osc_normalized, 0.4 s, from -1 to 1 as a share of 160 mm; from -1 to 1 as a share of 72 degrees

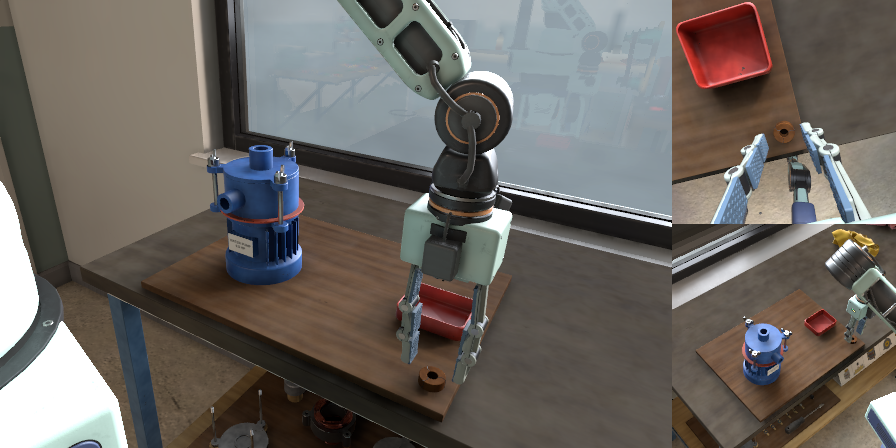R 452 -51 58, 0 0 -100, 27 -96 0, 50. Base. Camera 58 -273 423, 64 64 -42, 72 -69 4

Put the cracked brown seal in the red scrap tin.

[-0.002, -0.001, -0.119, 0.000, 0.000, 0.000, 0.27, 0.000, 0.000, 0.000]
